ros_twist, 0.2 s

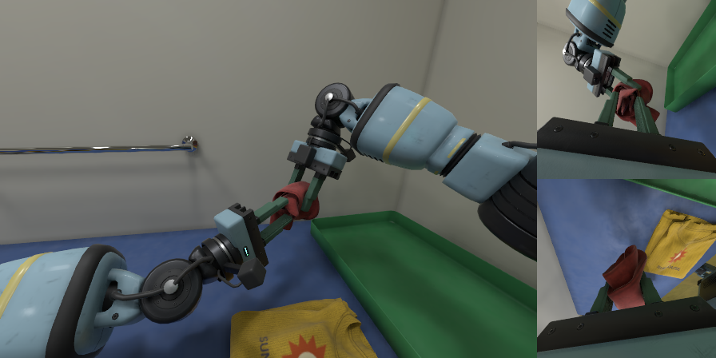R 636 -129 200, -10 38 -92, -88 -47 -10, 39. L 590 -86 200, 55 -81 22, 6 -23 -97, 30. Base. Head -8 18. Camera 266 -13 374, 94 -13 -31, -14 -99 0

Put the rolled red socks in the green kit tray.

right_twist: {linear: {x: 0.000, y: 0.000, z: 0.000}, angular: {x: 0.00, y: 0.00, z: 0.00}}
right_gripper: {position: 0.039}
left_twist: {linear: {x: 0.005, y: -0.001, z: 0.000}, angular: {x: 0.00, y: 0.00, z: 0.04}}
left_gripper: {position: 0.030}
cmd_vel: {linear: {x: 0.000, y: 0.000}, angular: {z: 0.00}}
head: {pan: 0.00, tilt: 0.00}
